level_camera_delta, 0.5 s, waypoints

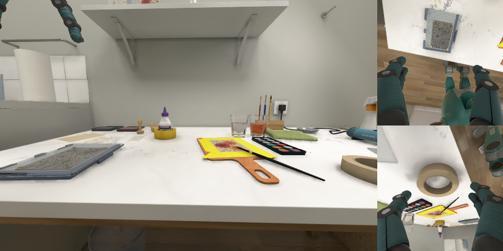R 395 70 210, -39 89 24, -53 0 -85, 116, tips 0 -67 145, 12 66 147, -12 66 146. L -288 -138 255, 0 100 0, 99 0 14, 126, tips 0 75 145, 12 -74 147, -12 -74 147. Camera 885, 0 14 99, 100 0 0

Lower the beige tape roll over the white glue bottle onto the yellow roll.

R484538512500500500510t500495500i500505500m500505500 L500500500
